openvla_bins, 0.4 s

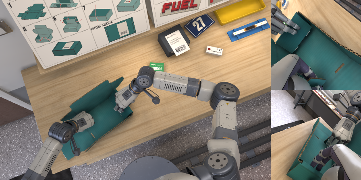R -46 75 1297, -7 30 95, -80 55 -24, 26, tips 15 29 125, 24 70 126, 6 69 125, -10 40 66, -21 39 60. L -234 162 1316, -18 14 97, -86 46 -22, 0, tips 15 -38 124, 17 -51 125, 5 -49 123, -12 -46 120, -21 -46 107. Base. Camera 1332, -1 -24 -97

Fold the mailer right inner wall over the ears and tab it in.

128 128 128 128 128 128 0 130 145 122 126 117 125 127 119 125 128 128 126 128 128 127 128 128 128 128 128 128 0 128 128 128 128 128 128 128 128 128 128 128 128 128 128 128 128 128 128
